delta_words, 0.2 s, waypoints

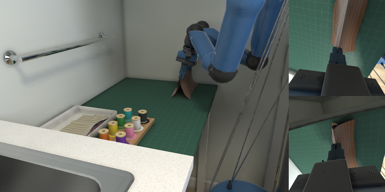R 241 330 1321, -24 97 10, 89 26 -38, 2. L 177 332 1169, -24 97 10, 89 26 -38, 2. Base. Camera 437, -1 35 94, 100 3 0

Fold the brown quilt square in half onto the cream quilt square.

R left 11 up 18 near 2 tipaway 1 tipleft 3 close 1 L left 11 up 19 near 3 tipaway 1 tipleft 3 close 2 B500500500
